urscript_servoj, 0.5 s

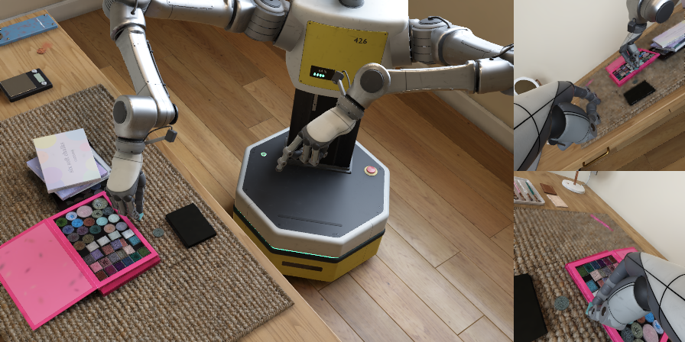R joints 100 83 -107 102 80 -44 61, 707 -426 56, -1 15 -99, 98 -19 -4, 0, tips 17 42 135, 18 60 136, 7 47 75, -11 44 67. L joints 111 52 -86 119 72 -48 63, 595 -61 184, 12 -12 -99, -71 68 -17, 0, tips 27 -85 102, 31 -119 131, 6 -44 71, -10 -41 63. Torso joints 446. Camera 1711 -99 1319, -68 -4 -73, -14 99 8
servoj([1.7434, 1.4562, -1.8640, 1.7885, 1.4001, -0.7616, 1.0669]) # right
rq_move(255) # right
set_thumb([0.017, 0.042, 0.135]) # right
set_index([0.018, 0.060, 0.136]) # right
set_middle([0.007, 0.047, 0.075]) # right
set_ring([-0.011, 0.044, 0.067]) # right
servoj([1.9361, 0.9069, -1.5031, 2.0831, 1.2604, -0.8355, 1.0955]) # left
rq_move(255) # left
set_thumb([0.027, -0.085, 0.102]) # left
set_index([0.031, -0.119, 0.131]) # left
set_middle([0.006, -0.044, 0.071]) # left
set_ring([-0.010, -0.041, 0.063]) # left
set_torso([0.446])

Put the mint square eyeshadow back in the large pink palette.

servoj([1.7540, 1.2744, -1.8717, 1.6573, 1.2958, -0.9973, 1.4658]) # right
set_thumb([0.017, 0.046, 0.134]) # right
set_index([0.018, 0.056, 0.135]) # right
set_thumb([0.027, -0.085, 0.103]) # left
set_middle([0.006, -0.044, 0.070]) # left
